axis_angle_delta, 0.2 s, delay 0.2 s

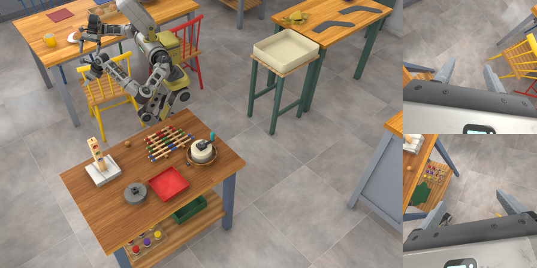R 418 -136 1095, 47 40 -79, 65 -76 0, 110. L 498 139 1097, 47 -40 -79, -65 -76 0, 62. Base. Camera 635 1869 2349, -30 -61 -73, -88 47 -3

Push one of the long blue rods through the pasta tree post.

right position: 0.0 0.0 0.0; rotation: -0.13 -0.98 -0.16 0.1
left position: 0.0 0.0 0.0
base: 9.2 0.8 8.9
